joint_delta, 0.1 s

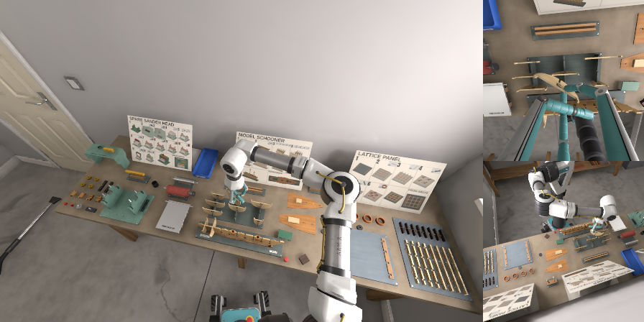R joints 112 23 -106 84 -74 83 18, 559 -5 183, 2 0 -100, -76 -65 -2, 32, tips 0 53 154, 6 4 198, -6 3 198. Torso joints 315. Camera 109 -10 1034, 62 -4 -78, -6 -100 0

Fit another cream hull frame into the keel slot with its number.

R513488497546507487676497t500500500i490499497m510499497
